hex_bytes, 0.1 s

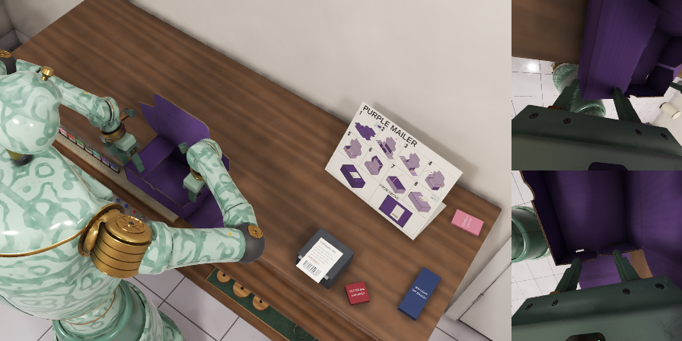R -137 1412 876, -12 99 10, 58 -1 81, 58. L -346 1414 965, 28 94 -21, 75 -35 -56, 62. Base. Camera 1493, 2 83 56, 100 -2 0

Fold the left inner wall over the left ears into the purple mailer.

8008008008008008007778077F385A8D07FF7FF820800800800
